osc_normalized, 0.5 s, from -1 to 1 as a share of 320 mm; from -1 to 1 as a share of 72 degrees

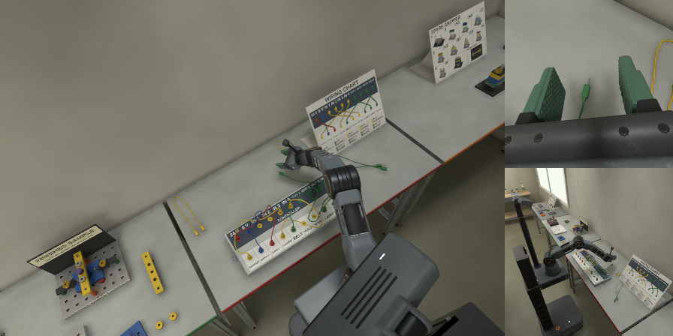R 702 -139 130, 74 40 -54, 57 -81 17, 60. Base. Camera -36 318 1287, 55 -22 -81, -54 -83 -13

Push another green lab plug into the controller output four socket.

[0.013, 0.011, -0.156, 0.106, 0.045, -0.018, -0.27, 0.000, 0.000, 0.000]
